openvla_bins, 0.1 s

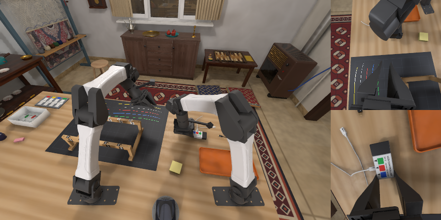R 156 130 746, 21 64 74, -21 77 -61, 40. L -60 -23 697, 58 68 46, -39 72 -57, 21. Camera 1508, 0 -71 -71

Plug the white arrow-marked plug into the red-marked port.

131 131 130 127 137 135 100 128 128 128 128 128 128 71
